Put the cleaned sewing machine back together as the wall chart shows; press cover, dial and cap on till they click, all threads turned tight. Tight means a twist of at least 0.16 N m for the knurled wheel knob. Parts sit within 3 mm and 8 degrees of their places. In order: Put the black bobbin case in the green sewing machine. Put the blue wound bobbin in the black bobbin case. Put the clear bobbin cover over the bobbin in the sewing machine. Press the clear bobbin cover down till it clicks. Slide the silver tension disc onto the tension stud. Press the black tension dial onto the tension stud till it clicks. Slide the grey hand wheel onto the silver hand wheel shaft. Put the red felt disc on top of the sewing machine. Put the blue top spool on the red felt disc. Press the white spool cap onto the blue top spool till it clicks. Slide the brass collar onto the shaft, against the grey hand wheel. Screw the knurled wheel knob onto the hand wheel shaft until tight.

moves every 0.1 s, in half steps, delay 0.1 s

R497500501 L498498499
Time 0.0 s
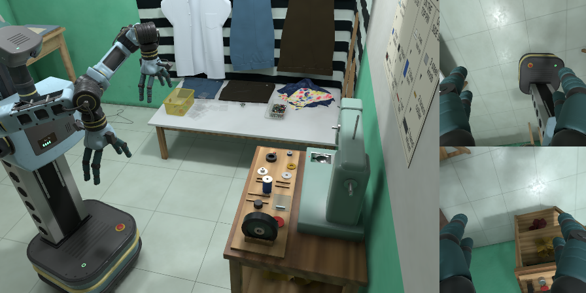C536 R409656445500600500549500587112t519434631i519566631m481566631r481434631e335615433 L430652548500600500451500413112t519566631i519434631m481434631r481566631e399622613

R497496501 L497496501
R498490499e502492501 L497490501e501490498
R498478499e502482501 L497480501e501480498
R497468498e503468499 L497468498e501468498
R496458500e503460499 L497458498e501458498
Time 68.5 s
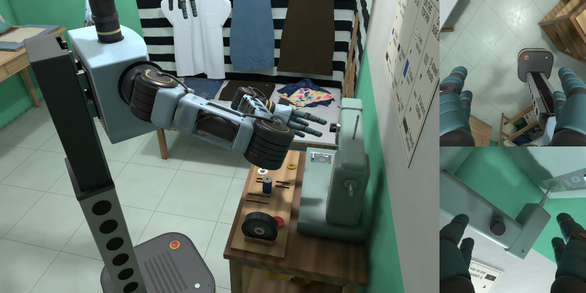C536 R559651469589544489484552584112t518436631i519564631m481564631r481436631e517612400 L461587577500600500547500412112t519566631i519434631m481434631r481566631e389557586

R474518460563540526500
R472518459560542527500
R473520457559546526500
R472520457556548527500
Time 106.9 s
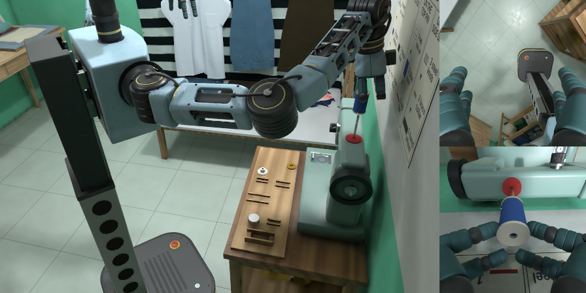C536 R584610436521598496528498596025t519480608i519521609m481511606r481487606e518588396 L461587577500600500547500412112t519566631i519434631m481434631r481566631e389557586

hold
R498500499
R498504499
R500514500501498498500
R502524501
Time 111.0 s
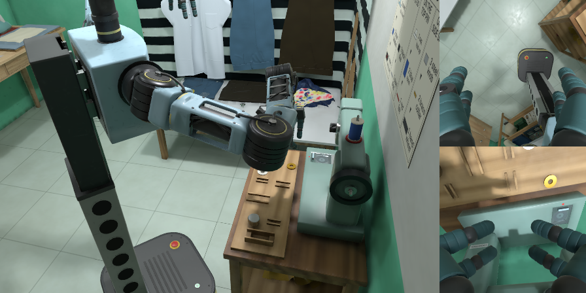C536 R543662464520598491544499590039t519473611i519528612m481527612r481473612e516607394 L461587577500600500547500412112t519566631i519434631m481434631r481566631e389557586

R445610561500510500500e509550565
R448600556500510500500
R456584546502508501500
R469556531
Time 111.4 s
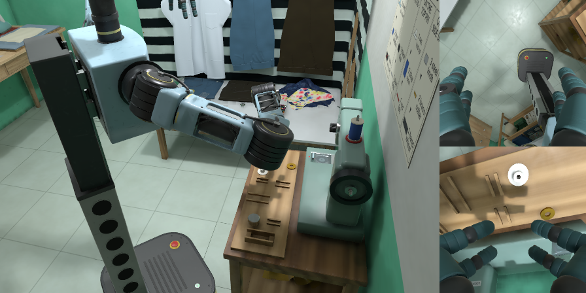C536 R534681475519598489549500587039t519473611i519528612m481527612r481473612e517616405 L461587577500600500547500412112t519566631i519434631m481434631r481566631e389557586

R485528514
hold
hold
R498500499500500500500
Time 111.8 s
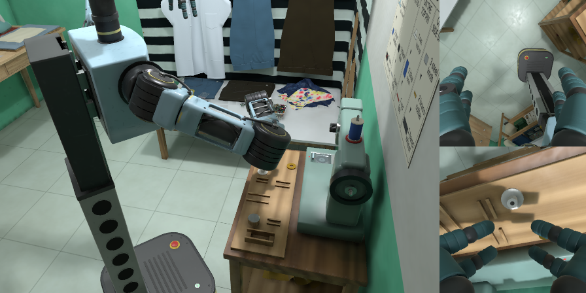C536 R530688479518598490551500586039t519473611i519528612m481527612r481473612e517620410 L461587577500600500547500412112t519566631i519434631m481434631r481566631e389557586

hold
hold
R499516497t500503498i500492497m500492497r500508497
R499534497
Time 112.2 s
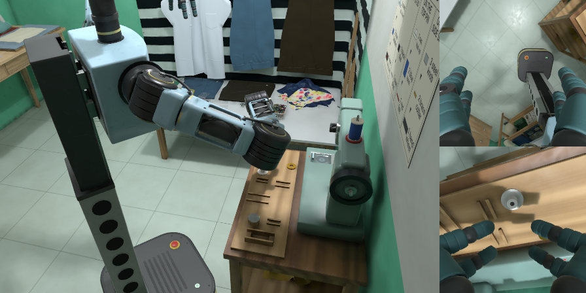C536 R530689479518598489551500586038t519473611i519527612m481527612r481473612e517620410 L461587577500600500547500412112t519566631i519434631m481434631r481566631e389557586

R498552499t500503498i500496498r500502498
R498558499t500503499i500497499r500503499
R498556499t500504500
R497546498500500500500t500501499i500497499m500498499r500503499
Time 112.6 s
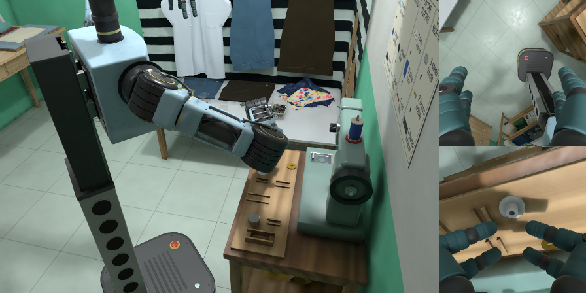C536 R530696479518598489551500586029t519476609i519521609m481520609r481478609e516623411 L461587577500600500547500412112t519566631i519434631m481434631r481566631e389557586

R498528499t500502498i500494497m500495497r500505497
Rt500501499i500498499m500499499r500501499
R499502497t500503500i500497499m500497499r500503499
Rt500501502i500503502m500503502r500498502
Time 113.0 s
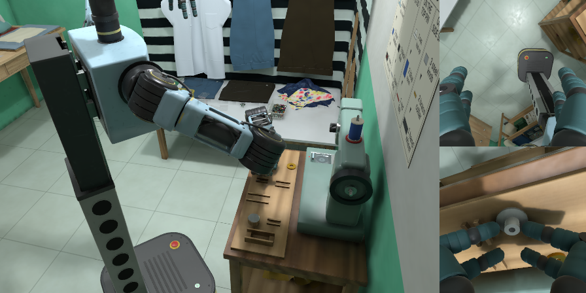C536 R530702479518598489551500586022t519479608i519517608m481517607r481482607e515625413 L461587577500600500547500412112t519566631i519434631m481434631r481566631e389557586

Rt500501501
Rt500499501i500497502m500496502r500504502
Rt500499500i500496501m500495500r500505500
Ri500496501m500495500r500505500
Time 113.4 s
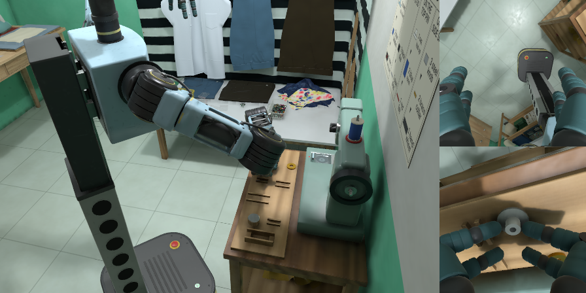C536 R530702479518598489551500586020t519480609i519516608m481517609r481483609e515625412 L461587577500600500547500412112t519566631i519434631m481434631r481566631e389557586

Ri500496501m500495500r500505500
Ri500496501m500495500r500505500
Ri500501501m500495500r500505500
Rm500495500r500505500
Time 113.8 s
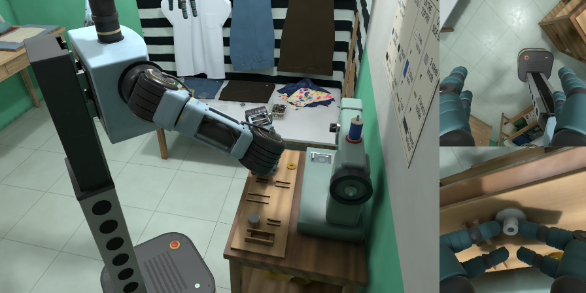C536 R530702479518598489551500586017t519479609i519512609m481511609r481488609e515625412 L461587577500600500547500412112t519566631i519434631m481434631r481566631e389557586

Rm500495500r500505500
Ri500500501m500499500r500501500
Rt500503498i500495498m500497497r500503497
Rt500506496i500491495m500493493r500507493
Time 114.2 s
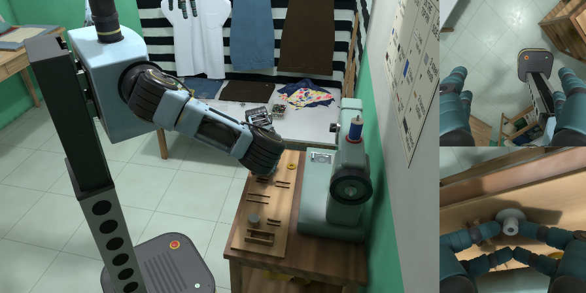C536 R530702479518598489551500586017t519479609i519513608m481507610r481493609e515625412 L461587577500600500547500412112t519566631i519434631m481434631r481566631e389557586

Rt500508495i500489493m500491492r500509492
Rt500507496r500509493
Rt500506497m500491494
hold
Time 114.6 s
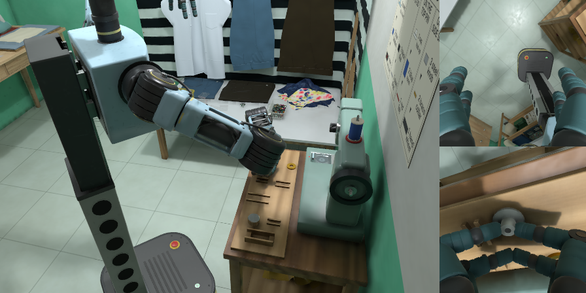C536 R530703479518598489551500586010t519482607i519508607m481505607r481494607e515625412 L461587577500600500547500412112t519566631i519434631m481434631r481566631e389557586

hold
R499476497i500492495
R503452495500498500500
R514420483500492500500
R527400469500482500500e513446457
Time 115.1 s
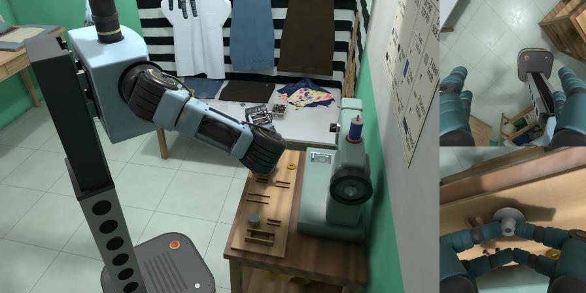C536 R530699479518598489551500586010t519483607i519508607m481505607r481494607e515624411 L461587577500600500547500412112t519566631i519434631m481434631r481566631e389557586

R538386457500476500500
R544380451499472502500
R545380449499472502500
R546380450497470501500
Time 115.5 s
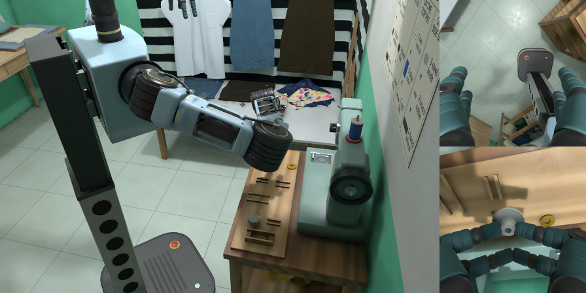C536 R537678472519598492538500593010t519483607i519508607m481505607r481494607e517612399 L461587577500600500548500412112t519566631i519434631m481434631r481566631e389557586

R546380450497470501500
R546380450497470501500
R545380449499470502500
R545380449499470502500
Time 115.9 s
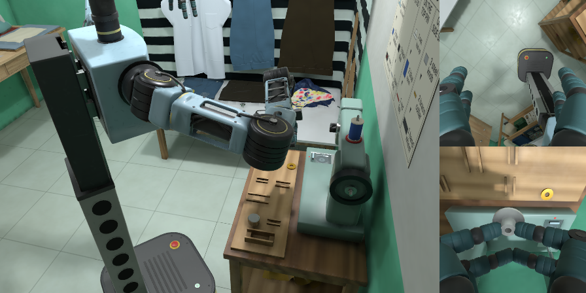C536 R544660465520598495523501597010t519483607i519508607m481505607r481494607e515605393 L461587577500600500547500412112t519566631i519434631m481434631r481566631e389557586

R545380449499470502500
R546380450497470501500
R547382449497472501500e494460485
R551386451497472501500
